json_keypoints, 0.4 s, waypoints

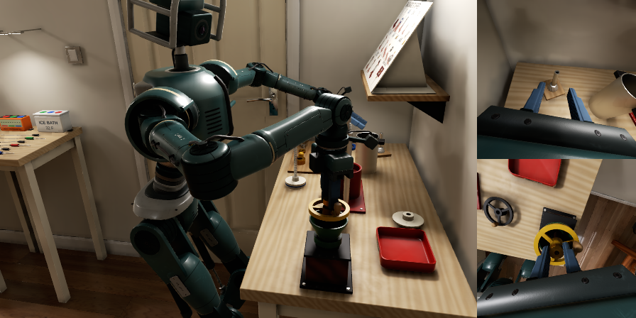R 451 -244 207, 0 0 -100, 46 -89 0, 25. L 567 569 126, 83 -17 -53, -20 -98 0, 44. Base. Camera 456 -1024 633, -24 89 -38, 97 24 -6
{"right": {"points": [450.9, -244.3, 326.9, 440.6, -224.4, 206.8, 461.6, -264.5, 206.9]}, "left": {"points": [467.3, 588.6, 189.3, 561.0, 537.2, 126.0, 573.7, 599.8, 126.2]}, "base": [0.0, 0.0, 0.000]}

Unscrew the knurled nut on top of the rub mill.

{"right": {"points": [450.4, -245.4, 327.9, 444.7, -214.5, 208.2, 455.7, -273.7, 207.5]}, "left": {"points": [466.9, 588.9, 188.9, 560.6, 537.5, 125.7, 573.4, 600.1, 126.0]}, "base": [0.1, -0.1, 0.000]}
